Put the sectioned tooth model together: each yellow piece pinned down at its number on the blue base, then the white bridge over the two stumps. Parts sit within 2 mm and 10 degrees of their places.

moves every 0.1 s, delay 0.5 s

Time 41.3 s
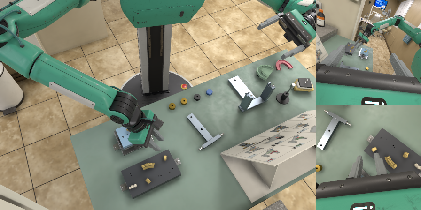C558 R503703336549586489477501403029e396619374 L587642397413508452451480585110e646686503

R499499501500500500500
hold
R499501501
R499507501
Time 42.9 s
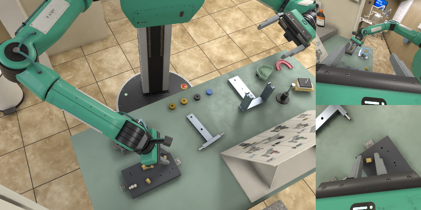C558 R508717332551586502503501400029e403634370 L587642397413508452451480585110e646686503

R499492501
R499484501500501500500
R498480503500503500500
R496479504500507500500e494482503
R490478509500512500500e489475506
R485478515500517500500e484469510
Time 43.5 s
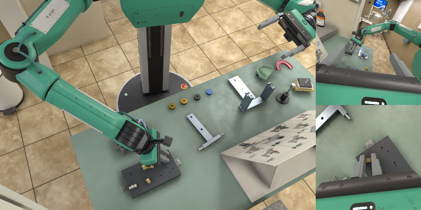C558 R508717332551586502503501400015e403634370 L587642397413508452451480585110e646686503

R481482519500519500500
R479485521500519500500
R478490523501519500500
R478494523501519500500
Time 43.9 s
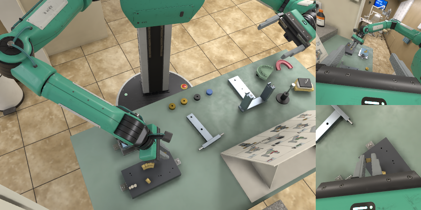C558 R508710333551586500497501400015e401628371 L587642397413508452451480585110e646686503

R476499524501519500500e475506514
R476503523500520500500e474518513
R479507519500520500500
R484509514500519500500
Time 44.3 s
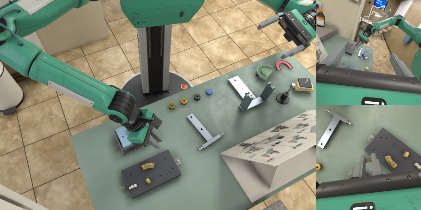C558 R500702340549586486471501404015e393615376 L587642397413508452451480585110e646686503

R490510509500517500500
R494510505500513500500
R497506502500507500500
hold
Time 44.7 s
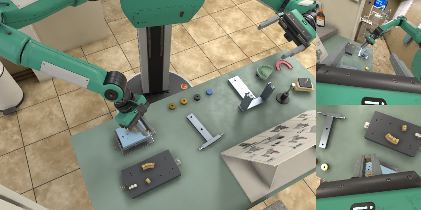C558 R490701349543586473445501417015e383616383 L587642397413508452451480585110e646686502

hold
R500502501
R500506500
R500507500
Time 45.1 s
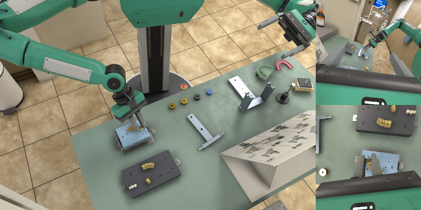C558 R486705353535586463426501433015e381622383 L587642397413508452451480585110e646686502

R499507501e502502498
R499505502e503501498
R499503501
hold
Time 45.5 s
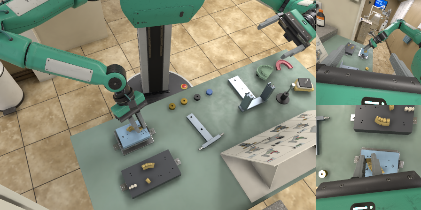C558 R485706354534586463425501434015e381623383 L587642397413508452451480585110e646686502

R499500501
hold
hold
R499501501
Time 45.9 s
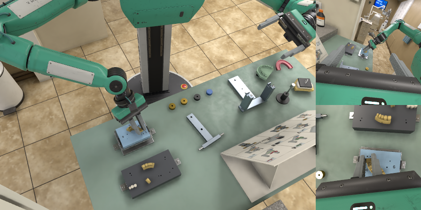C558 R486709353534586463425501434015e382624382 L587642397413508452451480585110e646686502

R499504501
R499504501
R499503501
hold
R499501501500500500510
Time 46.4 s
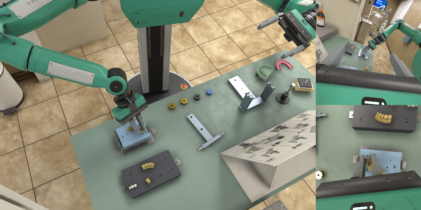C558 R485710354534586463425501434015e382625382 L587642397413508452451480585110e646686502

R499501501500500500508
hold
hold
hold
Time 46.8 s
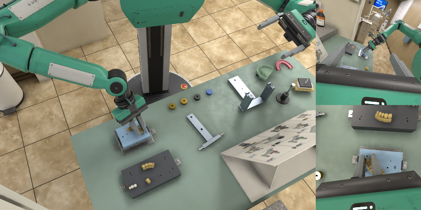C558 R485711353534586462425501434015e382626382 L587642397413508452451480585110e646686502

hold
R500491501
R500483501
R500483500500496500500
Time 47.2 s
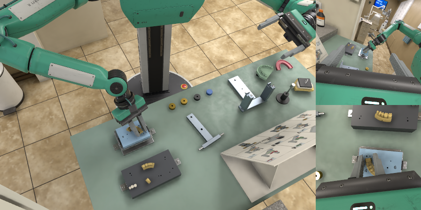C558 R485712353534586462425501434023e382626382 L587642397413508452451480585110e646686502

R501486498500492500506e497484503
R502488492500487500500
R503488487500483500500
R504490484500482500500
R504492483500482499500
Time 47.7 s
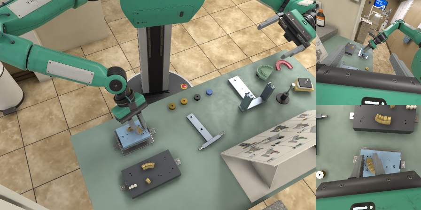C558 R486707353534586463425501433023e381624383 L587642397413508452451480585110e646686502

R504495482500482499500e506491497
R503496482499482500500e508496495
R503498482499482500500e507505494
R504499482499481500500e506513493
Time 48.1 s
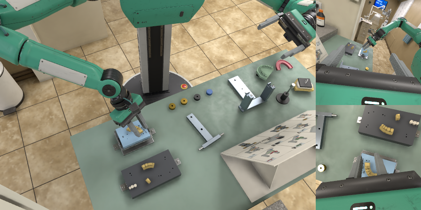C558 R487703349541586471441501419029e381618384 L587642397413508452451480585110e646686502

R504499482500481500500e507517492
R503499483500481499500e509519491
R503500483500481499500
R503501483499482500500
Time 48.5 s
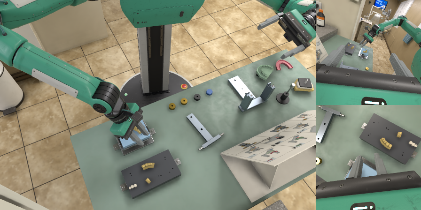C558 R489701341548586483464501407029e383614383 L587642397413508452451480585110e646686502

R502502483499482500500
R502503483500481499500
R502504483500482499500
R502504483499482500500
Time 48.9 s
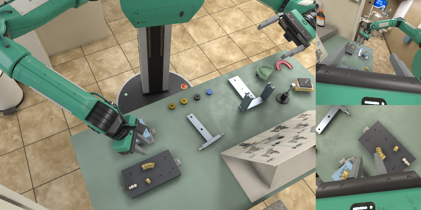C558 R491701333552585497492502400029e386620380 L587642397413508452451480585110e646686503

R502505483499482500500
R502506484500481500500
R502508484500481500500
R501509486500482500500
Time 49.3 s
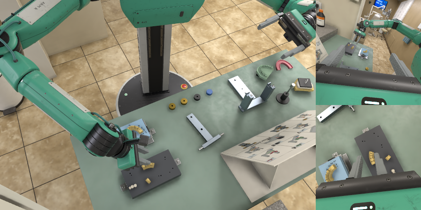C558 R492702325552585512520502402029e393628375 L587642397413508452451480585110e646686503

R500511489500482500500
R499510493500483500500
R499509497500485500500
R499506500500488500500
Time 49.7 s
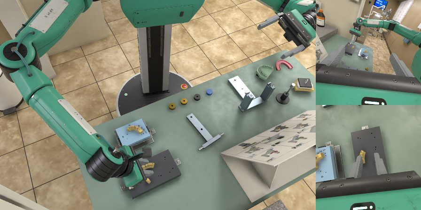C558 R493705317547585526546501411029e404634370 L587642397413508452451480585110e646686503

R499503501
R499501501499498500500
hold
R498499501
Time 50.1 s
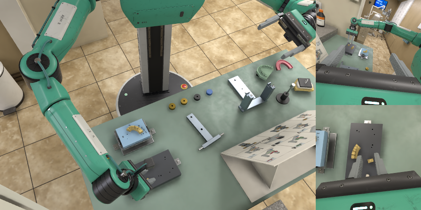C558 R494710312539584537568501426029e418640366 L587642397413508452451480585110e646686503

R498500501
R499506501
R499512501500501500500
R499513501
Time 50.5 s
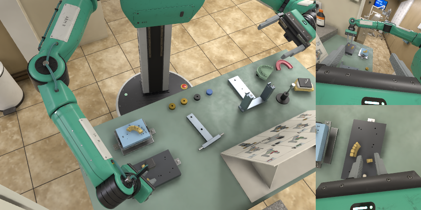C558 R494711312536584540574501432029e423642365 L587642397413508452451480585110e646686503

R499509500
R499505501
hold
R499500501
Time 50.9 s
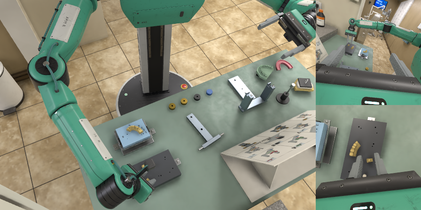C558 R494713312536584540573501432029e423642365 L587642397413508452451480585110e646686503

R499499501500500500471
hold
hold
hold
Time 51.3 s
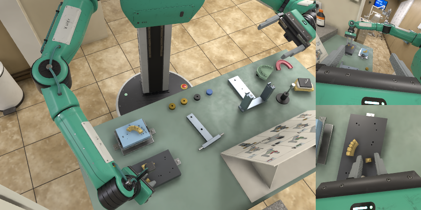C558 R494717312536584540573501432029e424645365 L587642397413508452451480585110e646686503

hold
hold
R499492501
R499484501e499491500
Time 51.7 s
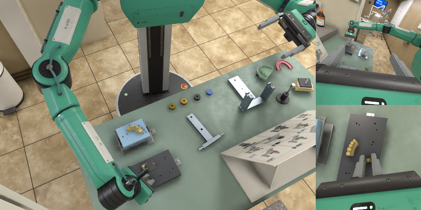C558 R494717312536584540573501432015e424645365 L587642397413508452451480585110e646686503

R499483502500503499500e494490500
R499486503500507499500e489492501
R499486506500512500500e480491504
R499485509500516500500e473489506
R498486512500518500500e470488508
R498488514500518500500
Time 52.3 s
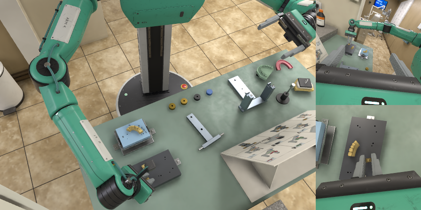C558 R494713312536584540573501431015e423643365 L587642397413508452451480585110e646686503

R498489515500519499500
R498492516500519499500
R498492516500518500500
R498493517500518500500
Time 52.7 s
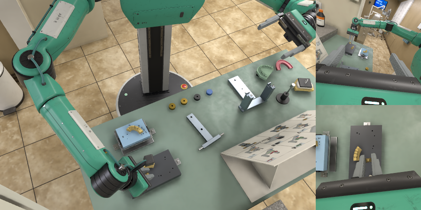C558 R494708315543584532558501418015e414638367 L587642397413508452451480585110e646686502

R497494517500518500500
R497495517500518500500e483485510
R497495516500519500500e486483509
R497496517500519500500e488481509
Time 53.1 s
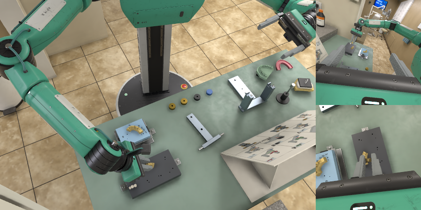C558 R493704321550584518533501405015e400633372 L587642397413508452451480585110e646686503

R497497518500518500500e491480508
R497497518501518500500e494478507
R496497517501519500500e496479506
R496499517500518500500e496487505
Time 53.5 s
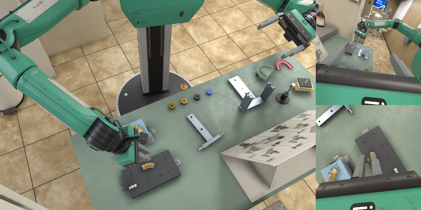C558 R492702328553585504505501400015e391627376 L587642397413508452451480585110e646686503

R496500518500518500500e494496505
R496501518501519500500e493504504
R496502517501519500500e492511503
R496502517500519500500
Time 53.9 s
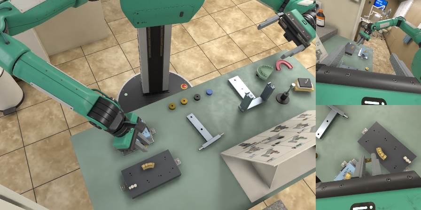C558 R491700335552585489477501403015e386618380 L587642397413508452451480585110e646686502

R495504517500519500500
R495505516500519499500
R496507513500519499500
R497508510500518500500
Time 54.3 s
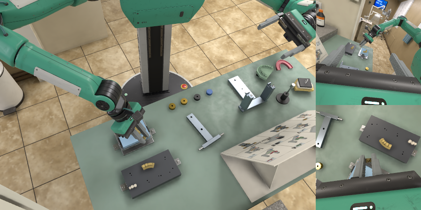C558 R489701343546585476452501412015e383615383 L587642397413508452451480585110e646686502

R497507506500515500500e509507493
R498506503500512500500
R498503501500507500500
hold
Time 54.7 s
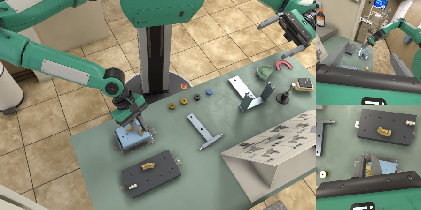C558 R488703349538585464429501429015e381620383 L587642397413508452451480585110e646686502

hold
hold
R500502501
R500505500
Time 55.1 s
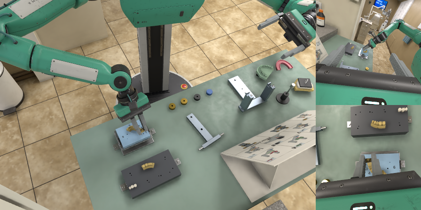C558 R487706351530585457416501445015e384624381 L587642397413508452451480585110e646685503

R500507501
R499506501
R499505501
R499503501
hold
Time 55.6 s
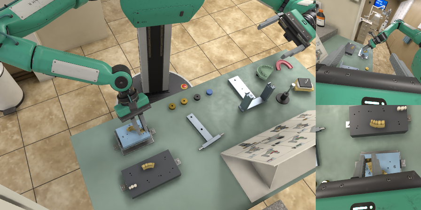C558 R487707351529585457416501446015e384625381 L587642397413508452451480585110e646685503

R499500501
hold
hold
R499502501
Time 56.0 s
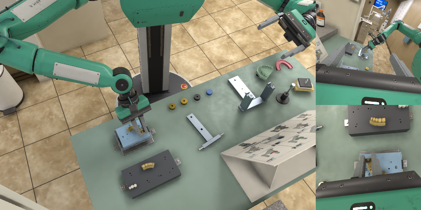C558 R487709351529585457416501446015e385627380 L587642397413508452451480585110e646685503

R499504501
R499504501
R500502501
hold
R499500501500500500510
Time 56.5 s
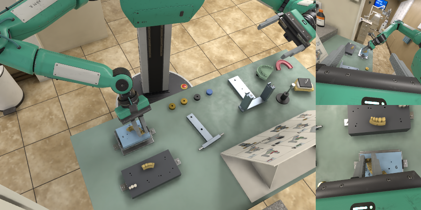C558 R487710351529585456416501446015e385627380 L587642397413508452451480585110e646685503

R499500501500500500508
hold
hold
hold
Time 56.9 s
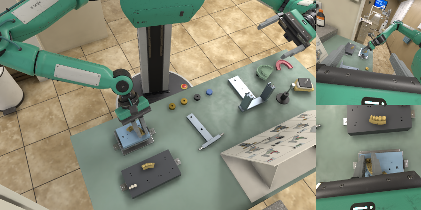C558 R487711351529585456416501446015e385629380 L587642397413508452451480585110e646685503

hold
R499491501
R499484501500501500500
R499484501500504500500e503490499
R499488499500508500507
R500489496500513500500
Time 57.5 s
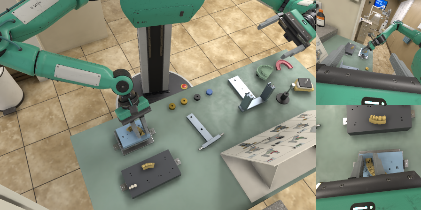C558 R487712351529585456416501446023e385629380 L587642397413508452451480585110e646685503

R500489493500517500500
R500490490500519500500e517497490
R500492488500519500500e518497490
R501494488500519500500e520498489
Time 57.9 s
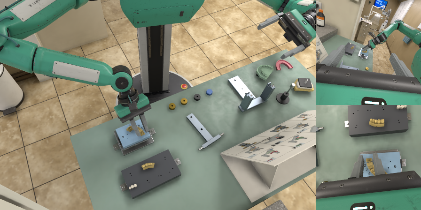C558 R487707351528585456414501448023e385626380 L587642397413508452451480585110e646685503

R501495488500519500500
R501496488500519500500
R501498488500519500500
R501498488500519500500
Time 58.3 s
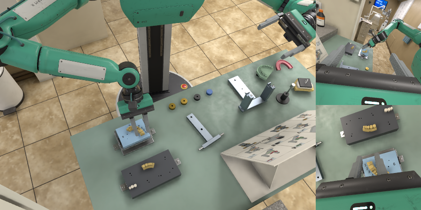C558 R487703348517585451405501470030e390625377 L587642397413508452451480585110e646685503

R500499488500519500500e522501491
R500500488500519500500
R501500488500519500500
R501502489500519500500
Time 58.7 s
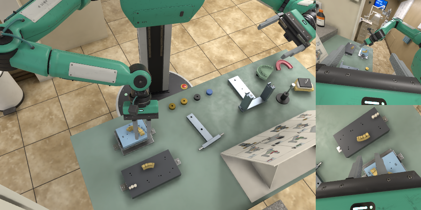C558 R488701342502586448400501498030e398625373 L587642397413508452451480585110e646686503

R501502489500519500500
R501503489500519500500
R501503490500518500500
R500504490500519500500e521505495
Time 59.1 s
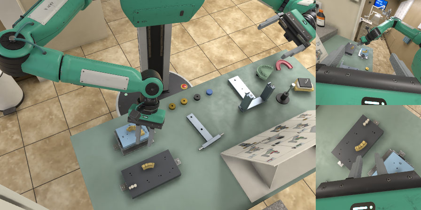C558 R488701337487586450404501526030e407625369 L587642397413508452451480585110e646685503

R501505490500519500500
R501505491500518500500
R501507492500518500500
R500508493500519500500
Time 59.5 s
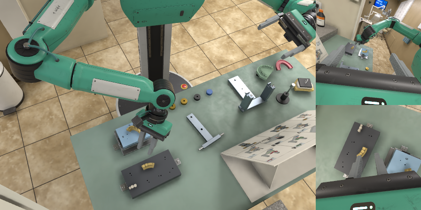C558 R489702331473586456415500553030e415628366 L587642397413508452451480585110e646685503

R500509495500519499500
R500509496500519499500
R500509499500518500500
R499507501500515500500
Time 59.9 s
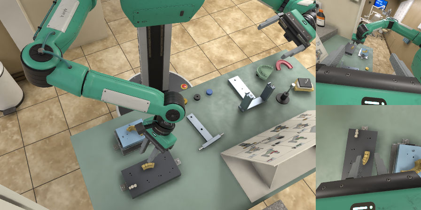C558 R490705327461586466433499574030e424631365 L587642397413508452451480585110e646685503

R499504502500512500500
R498502501500507500500
hold
hold
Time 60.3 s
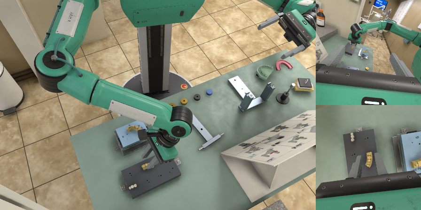C558 R491709324454586479457499590030e431636364 L587642397413508452451480585110e646685503

hold
R498506501500500499500 Le504503496
R498513502
R498513501
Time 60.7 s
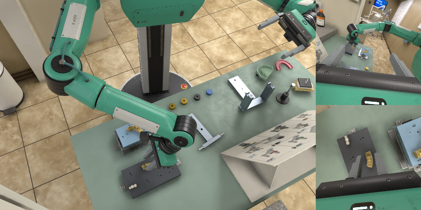C558 R491711324450586488474499597030e434639364 L587642397413508452451480585110e646685503

R499508500
R499506502
hold
R499500501
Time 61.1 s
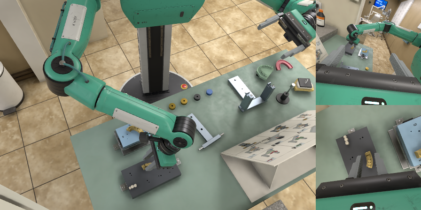C558 R491713324451586488475499597030e434641364 L587642397413508452451480585110e646686503

R499500500500500500470
hold
hold
hold
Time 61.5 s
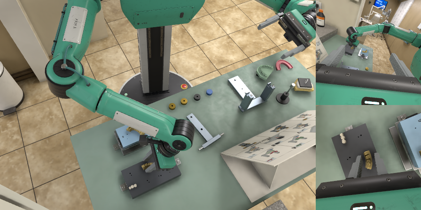C558 R491717324451586488474499597030e434643364 L587642397413508452451480585110e646686502

hold
hold
R499491501
R498484501
